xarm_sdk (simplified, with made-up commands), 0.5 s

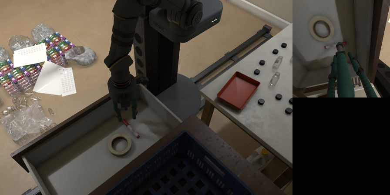R 208 -433 693, -1 0 -100, -86 -52 1, 51. Camera 724 -718 1551, -49 37 -79, 63 77 -3
arm.set_servo_cartesian([207.6, -432.9, 692.7, 179.5, 0.0, -58.9])
arm.set_gripper_position(339)

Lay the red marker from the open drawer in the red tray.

arm.set_servo_cartesian([209.1, -431.4, 677.0, 179.6, -0.2, -59.2])
